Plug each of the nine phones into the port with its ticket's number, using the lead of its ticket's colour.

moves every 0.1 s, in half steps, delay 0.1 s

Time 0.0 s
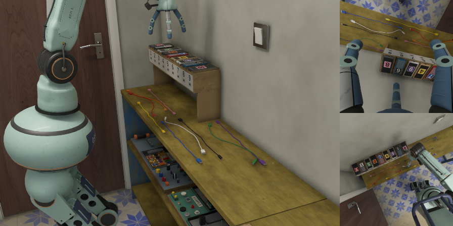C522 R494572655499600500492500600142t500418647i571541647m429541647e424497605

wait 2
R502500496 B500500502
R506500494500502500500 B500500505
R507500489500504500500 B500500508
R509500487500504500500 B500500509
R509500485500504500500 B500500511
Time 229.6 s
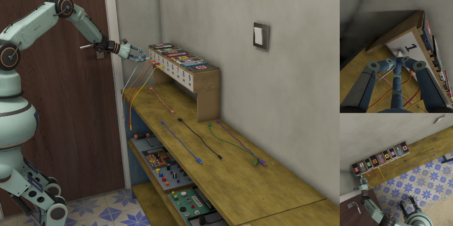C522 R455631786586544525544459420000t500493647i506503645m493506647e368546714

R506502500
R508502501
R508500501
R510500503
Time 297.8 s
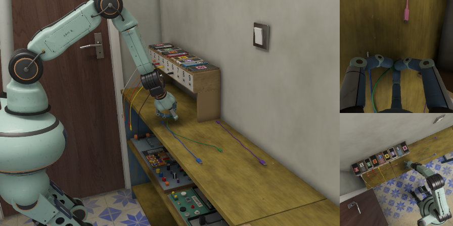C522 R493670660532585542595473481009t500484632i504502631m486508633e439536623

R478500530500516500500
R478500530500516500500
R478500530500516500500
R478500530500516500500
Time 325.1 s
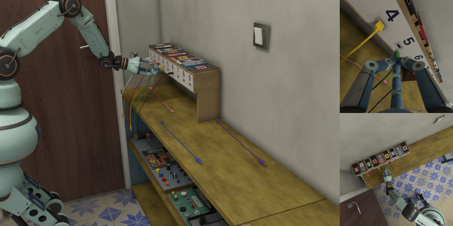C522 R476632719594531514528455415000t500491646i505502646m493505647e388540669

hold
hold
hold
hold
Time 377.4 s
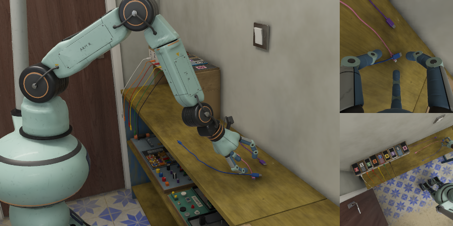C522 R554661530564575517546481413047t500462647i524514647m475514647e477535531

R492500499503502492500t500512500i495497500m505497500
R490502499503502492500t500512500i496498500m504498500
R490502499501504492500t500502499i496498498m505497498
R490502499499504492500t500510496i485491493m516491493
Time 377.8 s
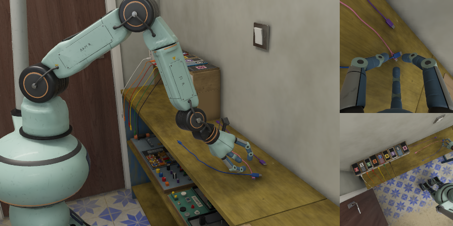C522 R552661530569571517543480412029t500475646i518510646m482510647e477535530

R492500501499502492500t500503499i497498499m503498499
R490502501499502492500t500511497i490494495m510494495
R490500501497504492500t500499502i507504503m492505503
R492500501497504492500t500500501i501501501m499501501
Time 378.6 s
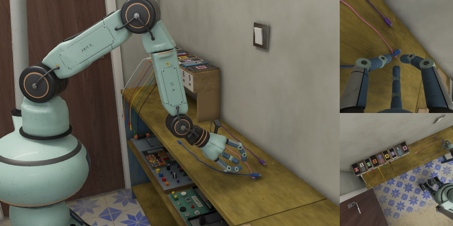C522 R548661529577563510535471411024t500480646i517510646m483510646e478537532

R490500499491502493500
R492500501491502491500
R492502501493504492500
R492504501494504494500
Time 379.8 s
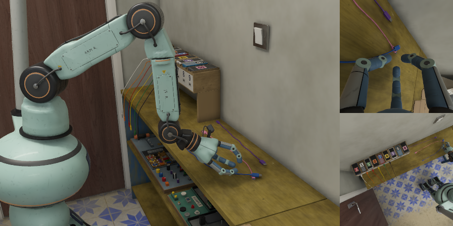C522 R545663529583556501528459413025t500480646i517510646m482510647e481542535

R500508500
R500508500
R500506500
R500504500
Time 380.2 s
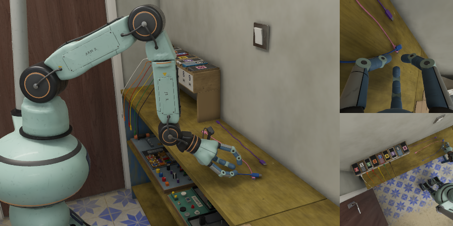C522 R545665529583556501529459413025t500479646i517510646m482510647e482543535

hold
R500502500
hold
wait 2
R510504503500506500500
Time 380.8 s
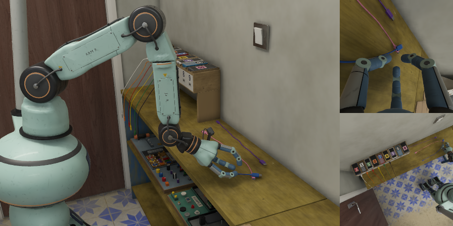C522 R545665529583556501528459413025t500479646i517510646m482510647e482544535

R522508507500512500500
R535512510500518500500
R541514513500522500500
R537516512500518500500
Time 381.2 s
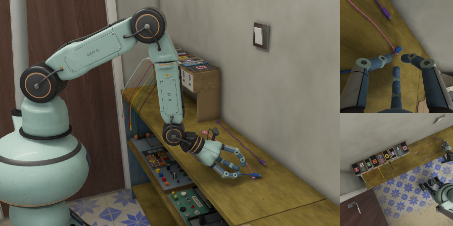C522 R551667530582556492520459411025t500479646i517510646m482510647e484547541

R526516506500510500500
R518512501
R510510497500502500500
hold
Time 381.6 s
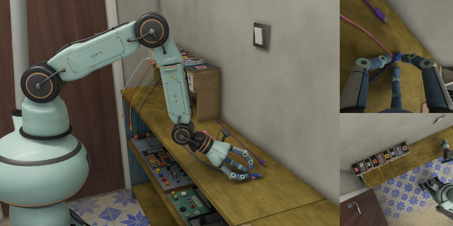C522 R556670531582556487514459410025t500479646i517510646m482510647e485550543

hold
hold
R502502500t500504500i496498500m504497500
R506506502
R504506502t500504500i496497500m504497500
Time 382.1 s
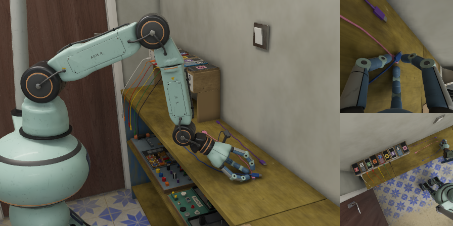C522 R557671531582556486513459410021t500482646i516509647m484509647e485551543

R502504500t500504500i496497500m505498500
R500504500t500504500i496497500m505498500
R500506500t500504500i496498500m505498500
Rt500504500i495498500m505497500
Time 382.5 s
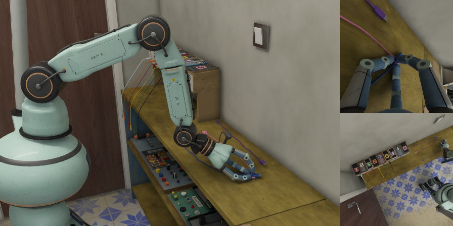C522 R557672531582556486513459410010t500487646i511506647m489506647e486552543

Rt500504501i495498500m505497500
Rt500504501i495497500m505497500
Rt500505500i499499499m501499499
Rt500507499i500500499
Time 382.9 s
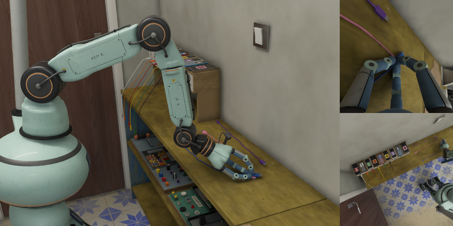C522 R557672531582556486513459410003t500490648i508504648m492505648e486552543

Rt500508499
Rt500503498i496498498m505495497
Rt500506496i491494496m510491495
Rt500507495i490494495m511490494
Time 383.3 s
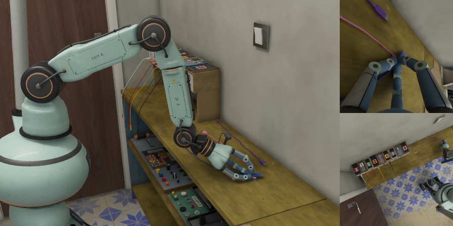C522 R557673531582556486513459410002t500493648i508505647m492507648e486552543

hold
R500500500t500508496
R500498500
R500494500
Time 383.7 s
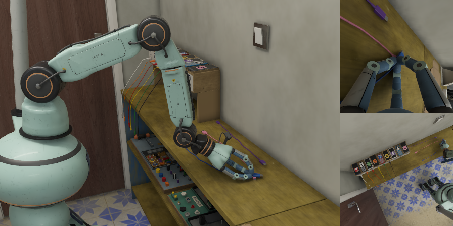C522 R557672531582556486513459410000t500493648i507504647m493506648e486552543

R500490500
R500478500
R500466500
R500458500
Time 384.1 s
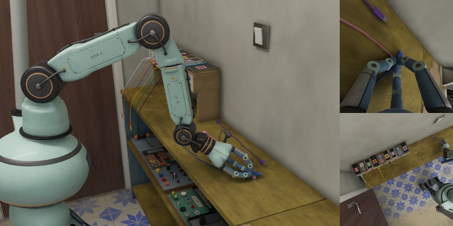C522 R557669531582556486513459410000t500493648i506503646m493505648e484548543

R500456500
R500470500
hold
R500498500
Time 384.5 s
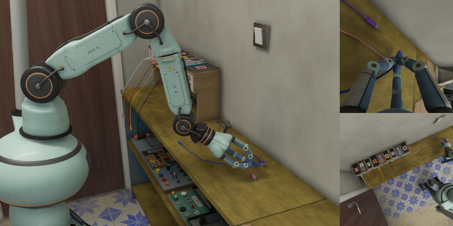C522 R557662531582556486513459410000t500493648i506503646m493505648e481542543

hold
hold
R500496500
R500490500
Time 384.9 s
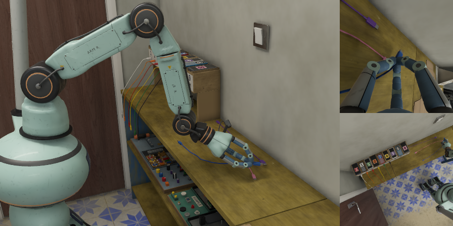C522 R557661531582556486513459410000t500493648i506503646m493505648e481542543

R498480498
R496472498
R492458501500498500500
R488446501500496498500
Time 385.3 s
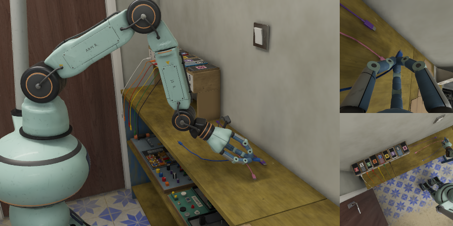C522 R556655531582556487514459410000t500493648i506503646m493505648e478536543

R484432499500494498500
R480420501500492498500
R474412502500490498500
R470408502502488498500
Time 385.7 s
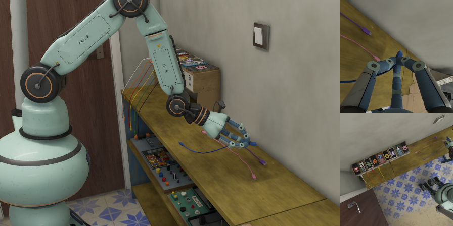C522 R552638531583554492518459411000t500493648i506503646m493505648e468522542

R468404504502488496500
R466400504502486496500
R466402504502484496500
R466402504500484496500
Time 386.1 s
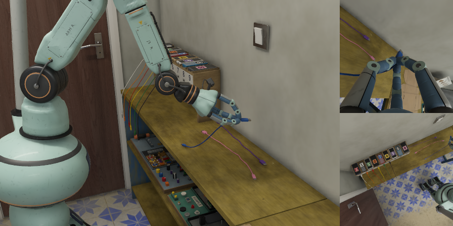C522 R545617533585552501526459413000t500493648i506503646m493505648e450507540

R468406504500486496500
R468408506502486496500
R468412504502486498500
R470414504502486498500
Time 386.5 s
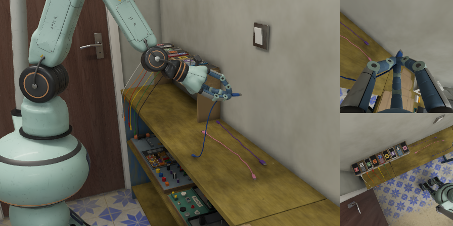C522 R538597534586550511534459416000t500493648i506503646m493505648e431497541

R472418504502486498500
R472420506500488496500
R480426507500488496500
R491432509502490498500
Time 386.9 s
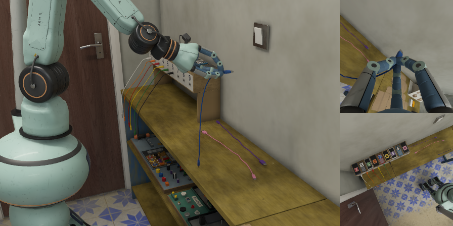C522 R532579535586547519541458419000t500493648i506503646m493505648e415492543

R505442510502492498500
R515450513500492498500
R523458517500492498500
R527466516
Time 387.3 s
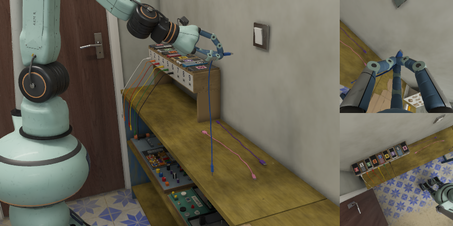C522 R535568538585546524545458421000t500493648i506503646m493505648e411492544

R529474514
R529484514500498500500
R527492512
R521494509
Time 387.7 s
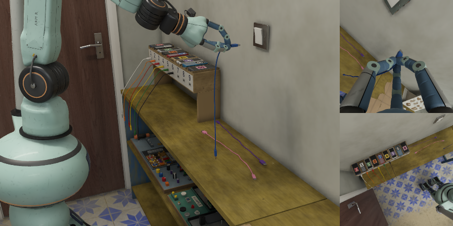C522 R541564541585546525546458422000t500493648i506503646m493505648e414492544

R512498503
hold
R500500500
hold
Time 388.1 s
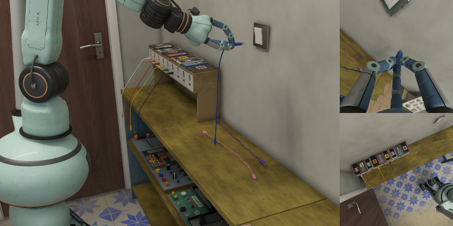C522 R543564542585546525546458422000t500493648i506503646m493505648e415492544

hold
hold
B498502500
B494507500
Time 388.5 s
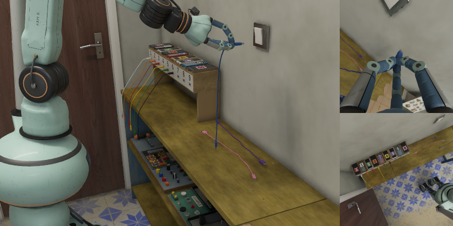C522 R543564542585546525546458422000t500493648i506503646m493505648e414492544

B489514500
B484520500
B479525500
B476529500
